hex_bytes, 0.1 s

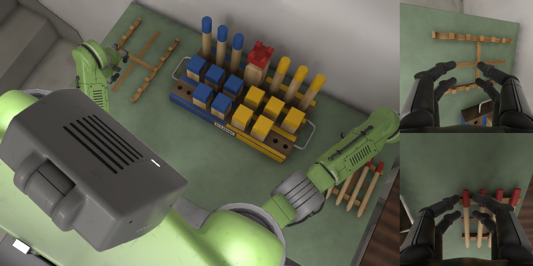R 464 1153 313, 0 100 0, 86 0 -51, 22, tips 18 -19 147, 18 19 146, -18 19 147, -18 -19 147. L -296 1097 597, 3 91 41, 51 -37 78, 38, tips 18 27 147, 18 -27 147, -18 -27 147, -18 27 146. Base. Camera 1199, -1 95 31, 100 2 0

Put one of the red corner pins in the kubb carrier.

7F87F5843800800800D32800800800800800800800800800800800800800800800800800800B36800800800800800800800800800800800800800800800
